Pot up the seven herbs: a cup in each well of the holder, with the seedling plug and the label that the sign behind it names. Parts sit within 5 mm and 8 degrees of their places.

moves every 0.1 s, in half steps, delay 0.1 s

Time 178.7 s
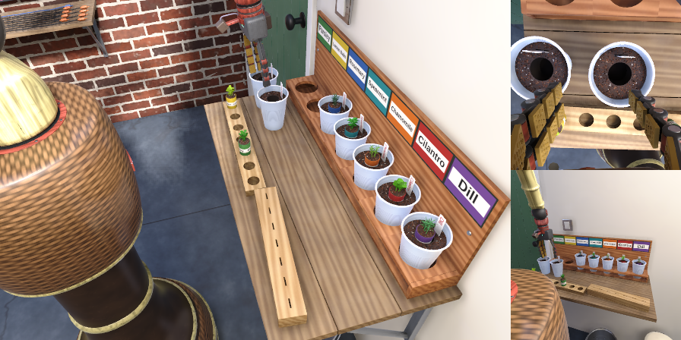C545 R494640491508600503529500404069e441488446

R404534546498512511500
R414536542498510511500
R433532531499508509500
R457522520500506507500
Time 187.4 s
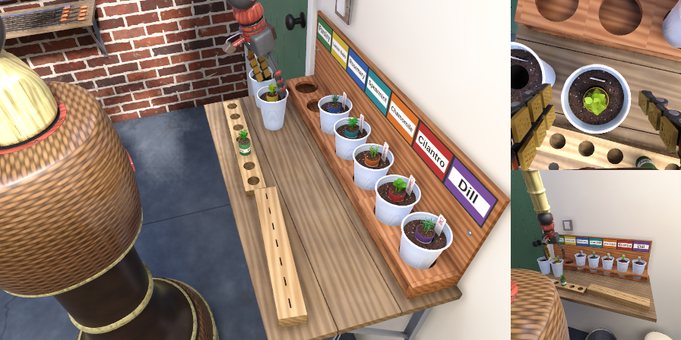C545 R508643481523597512549500413098e446490439

R497544498
R500532500
R499516497
hold
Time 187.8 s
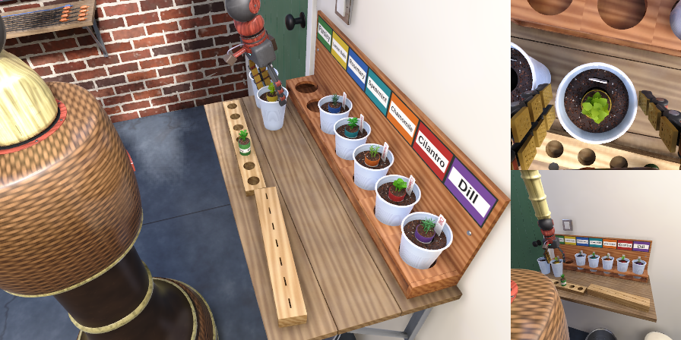C545 R508652482523597512547500412098e448495441

hold
R498496496500500500487
hold
hold
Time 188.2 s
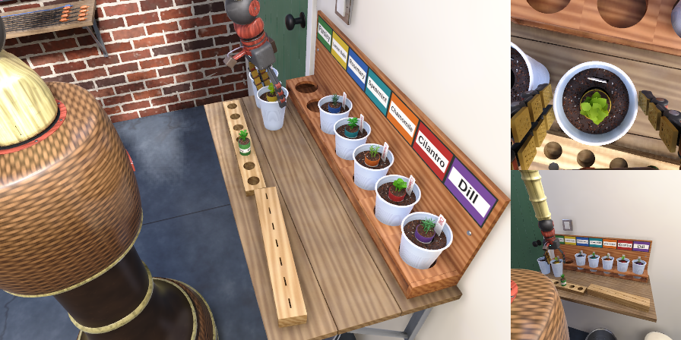C545 R507652481523597512547500412098e448495441

hold
hold
hold
hold
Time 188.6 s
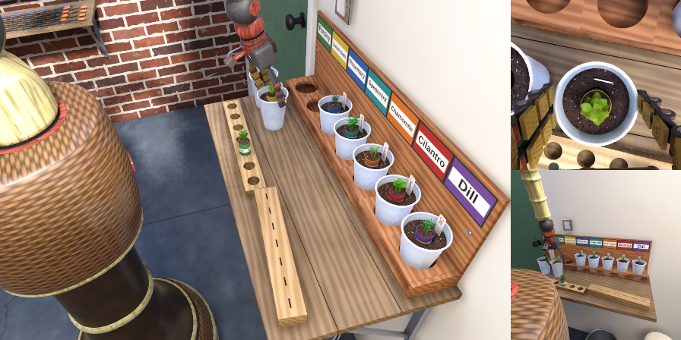C545 R507652481523597512547500412088e448495441

R499496497501500498496
hold
hold
hold
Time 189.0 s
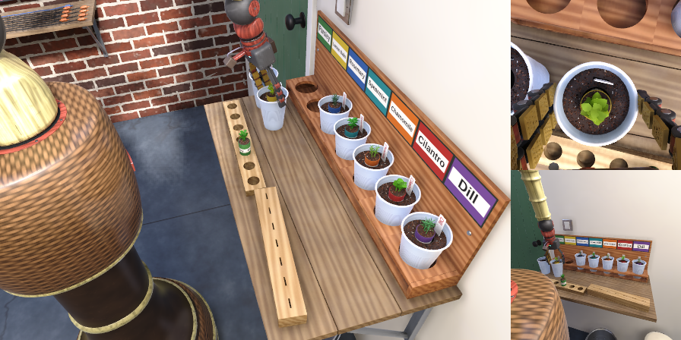C545 R507652481523597512547500412088e448495441

hold
hold
hold
R499478497
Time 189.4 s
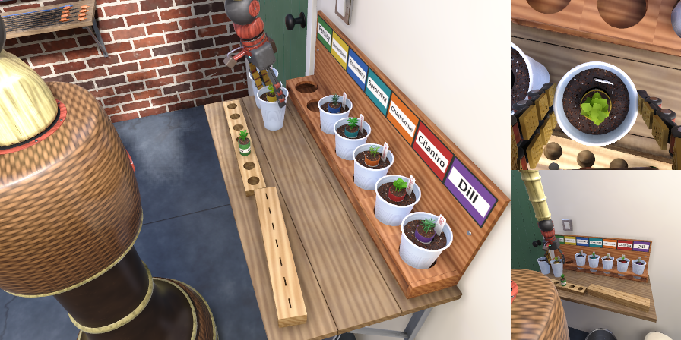C545 R507652481523597512547500412088e448495441

R503460499
R519438503
R536430504
R554434508501498503500
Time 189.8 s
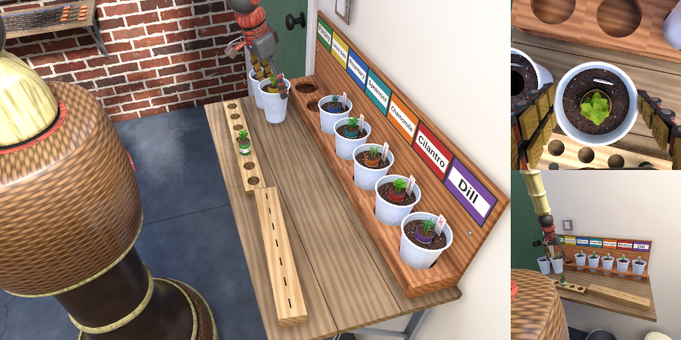C545 R511642482523596512547500412088e446489438

R565450510
R577474513500498500500
R584494513
R581504511
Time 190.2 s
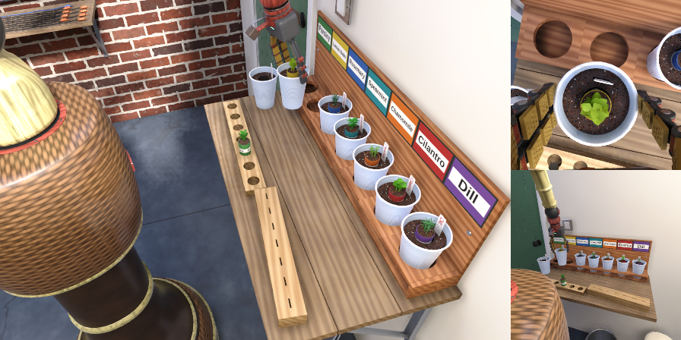C545 R527636485522597512549500413088e452492438

R573502511501498498500
R555500507
R537498505
R516496501
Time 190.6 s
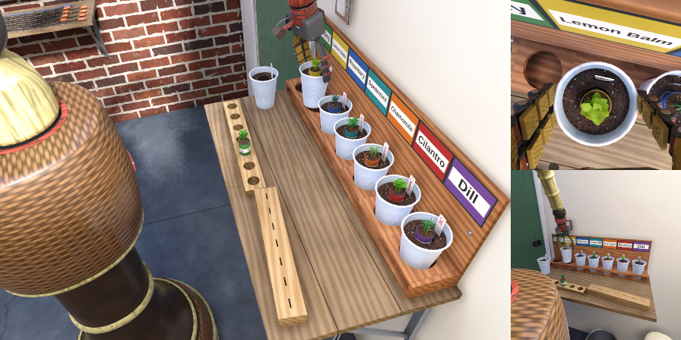C545 R540638488521597512549500413088e459498439

R504494498
R498494496501500498500
hold
hold
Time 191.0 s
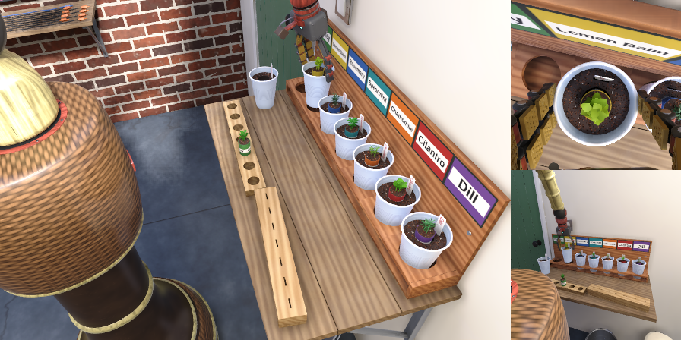C545 R540637488522597513549500413088e459498439

hold
hold
R508512498
R514528500
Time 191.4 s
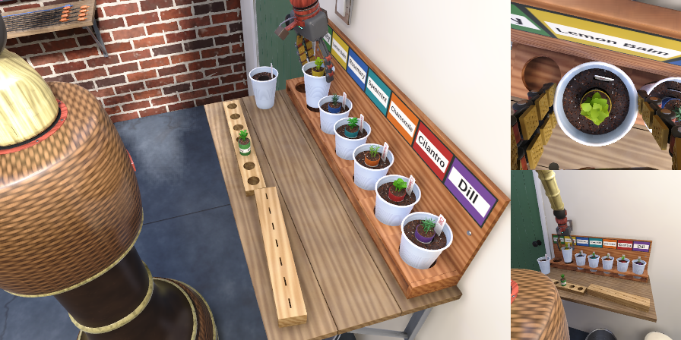C545 R541638488522597513549500413088e460499439

R512544500
R506546499
R498540496
R498524496501500498510
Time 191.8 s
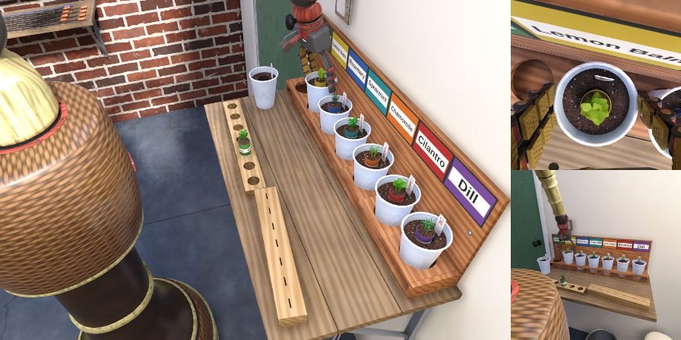C545 R543649488522597513549500413088e463507441

R498510496500500500505
hold
hold
hold
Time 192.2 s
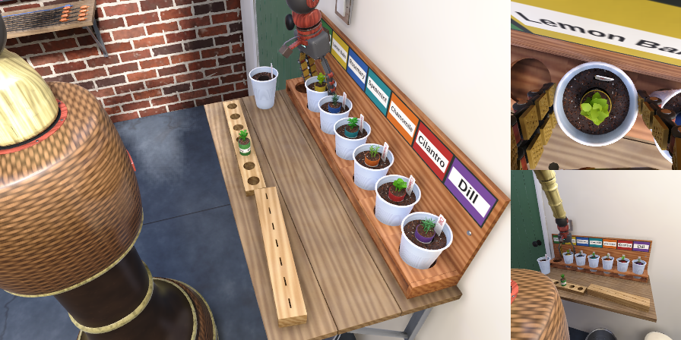C545 R543650488522597513549500413090e464508441

hold
hold
hold
R498474496
R498450496
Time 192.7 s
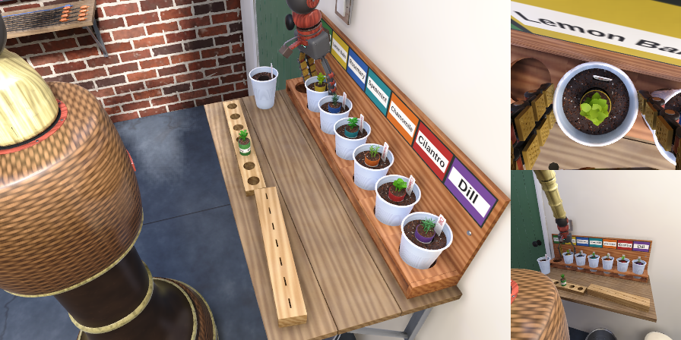C545 R543649488522597512549500413093e464507441

R496426495
R488424490
R469442473499502502500
R448474455498506506500
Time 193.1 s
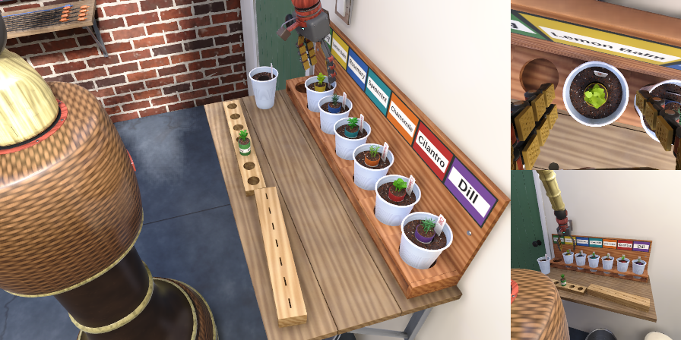C545 R540635486522597512549500413093e458496438

R427502439496510510500
R419516434495514511460
R414522431495514511460
R414524431494514513460
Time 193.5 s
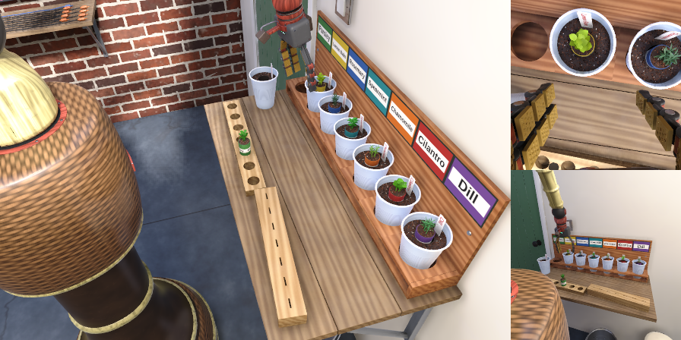C545 R523638473517598508541501409093e453490433

R414526431494514513500
R414526431496514514500
R414526431497514512460
R416524430495514511465
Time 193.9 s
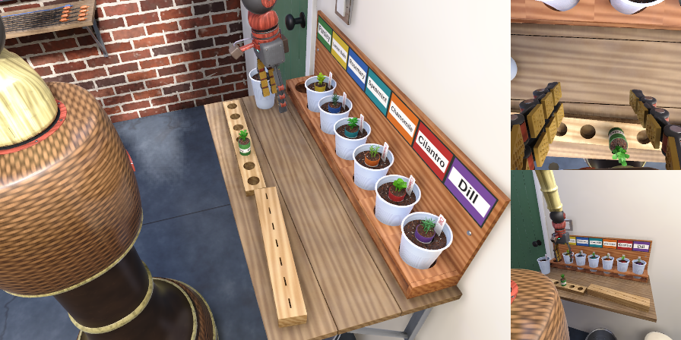C545 R505644459509600504531502405070e449486429

R417524433494514513500
R423522439495514511500
R440516452496510510500
R459510464496506507500
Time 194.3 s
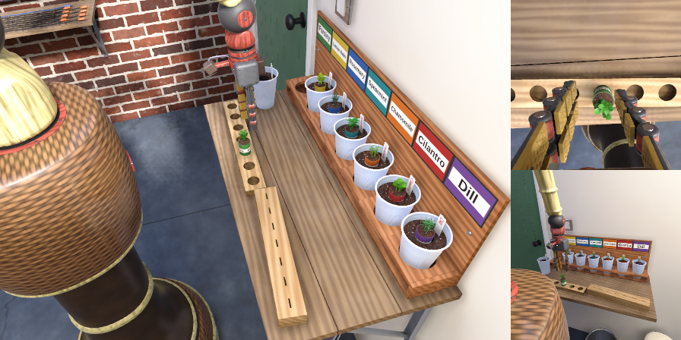C545 R489649447501600501522501402044e448485426

R480504483498504503500
R493500493
hold
hold
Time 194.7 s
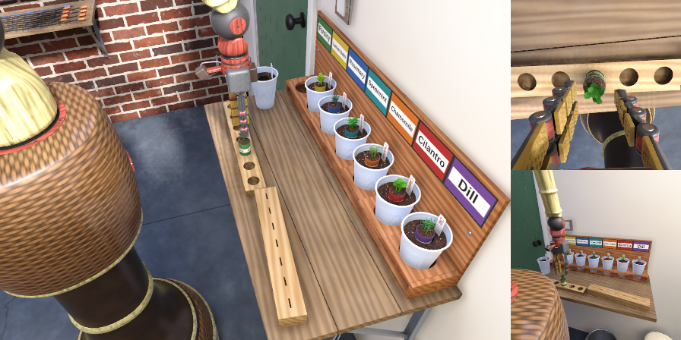C545 R486650444500600500520500402044e448485425

R498514499
R497532501
R497546501
R500548500
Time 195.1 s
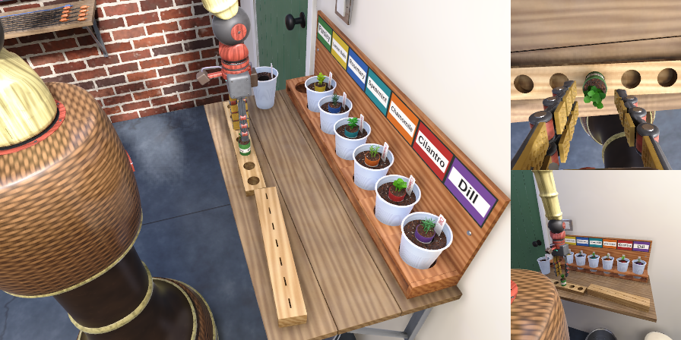C545 R486656445500600500520500402044e451490427

R498540499
R498526496
R498512496
hold
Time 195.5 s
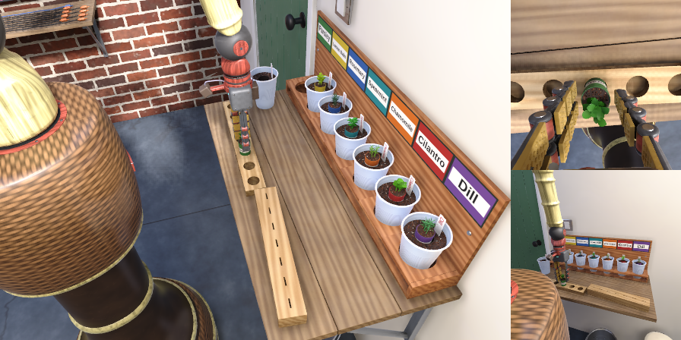C545 R486663445500600500520500402044e454495429

hold
R498496499500500500487
hold
hold
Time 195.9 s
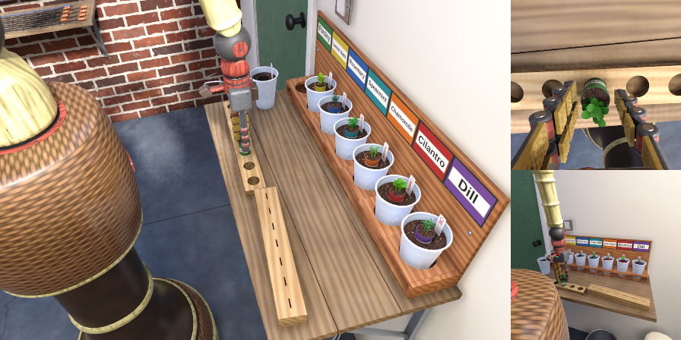C545 R486663445500600500520500402044e454495429

hold
hold
hold
hold
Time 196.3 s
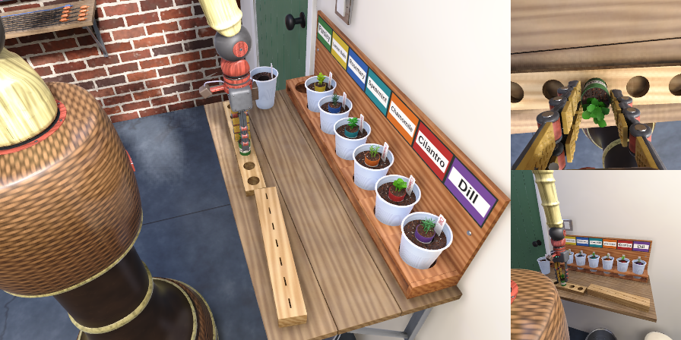C545 R486663445500600500520500402032e454495429

R499498497500500500497
hold
hold
R499474497500500500496
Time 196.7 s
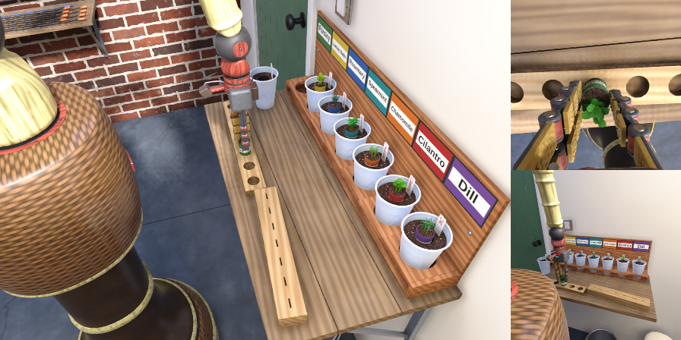C545 R486663445500600500520500402032e454496429

R500446500500500500509
R502422508
R502416523
R512428555
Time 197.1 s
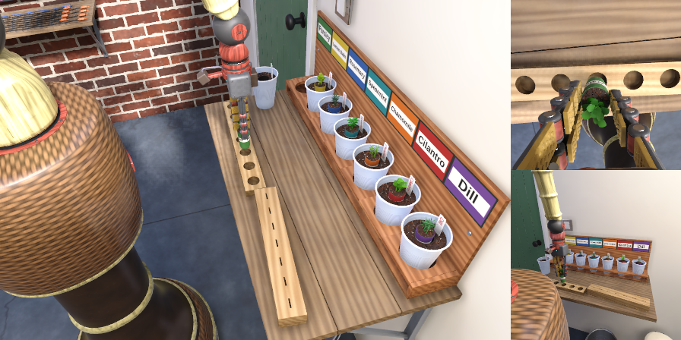C545 R487649447500600500520500402032e447485426

R518448587
R522462607500502500500
R525464610
R522464607
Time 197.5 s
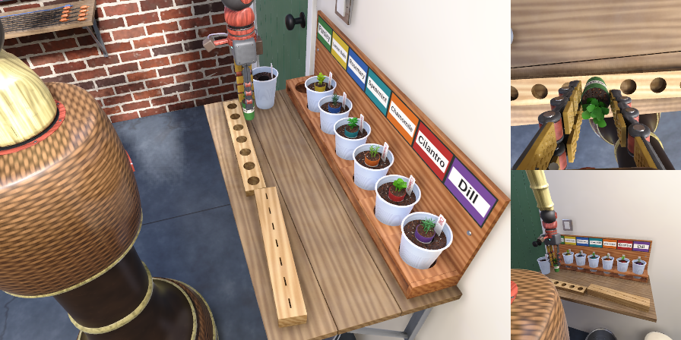C545 R492640468500600499520499402032e444484435

R521462606503502499500
R521464606
R522470607
R523482605502502501500
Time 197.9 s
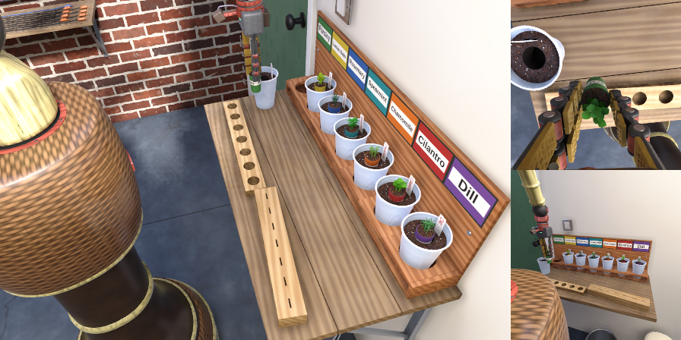C545 R497634491500600499519499402032e443487445

R522494599
R517500577
R510500551
R502498523
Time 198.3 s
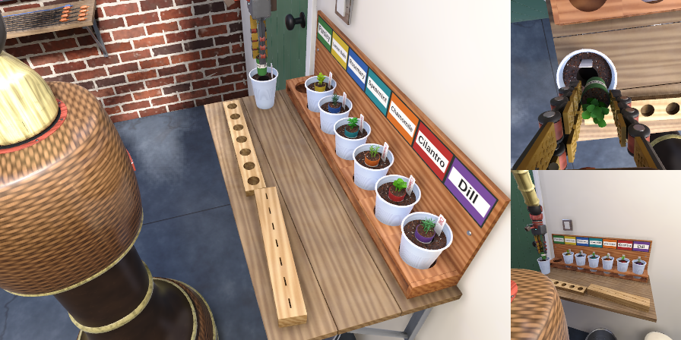C545 R501634509500600499518499402032e445494454

R498496503
hold
hold
hold
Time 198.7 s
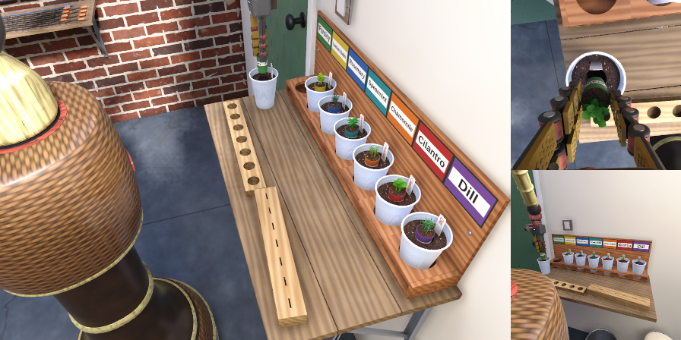C545 R501634510500600500518500402032e445495454

hold
hold
R500496496
hold
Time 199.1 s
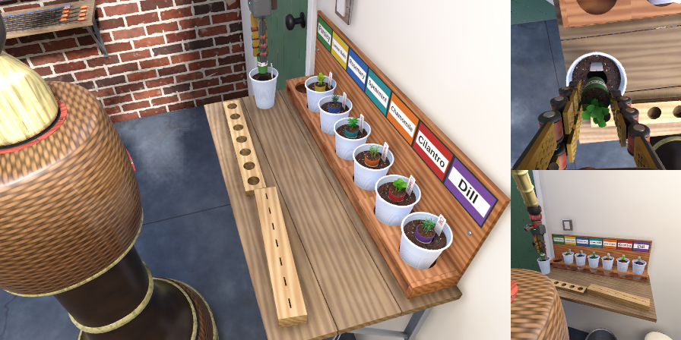C545 R501634510500600500518500402032e445495454

hold
hold
R499512497500502500500
R500528496
